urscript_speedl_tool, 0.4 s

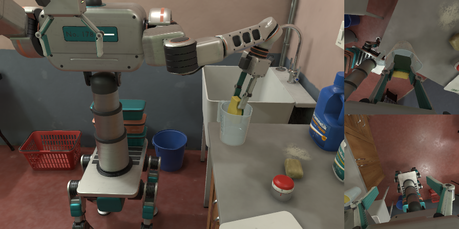R -288 265 799, 0 100 0, -100 0 4, 144. L 253 487 939, -26 96 -8, 30 0 -95, 44. Camera 661, 0 50 86, 100 0 0

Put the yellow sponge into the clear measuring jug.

speedl(in_tool([0.000, 0.000, 0.000, 0.00, 0.00, 0.00]), a=5) # right
rq_move(0) # right
speedl(in_tool([0.016, 0.000, 0.085, 0.00, 0.00, 0.00]), a=5) # left
rq_move(181) # left
